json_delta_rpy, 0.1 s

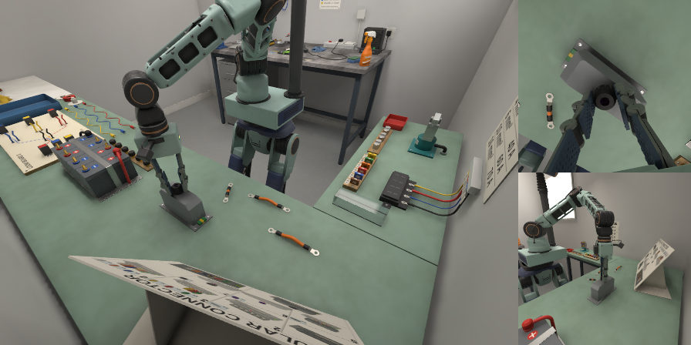R 535 111 963, -1 0 -100, 79 -61 -1, 32. Base. Camera 779 624 1406, -60 -50 -62, -61 79 -4

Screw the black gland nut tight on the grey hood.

{"arm": {"rotation": {"roll": -0.2, "pitch": 0.1, "yaw": -7.6}, "grip": 0.17}}
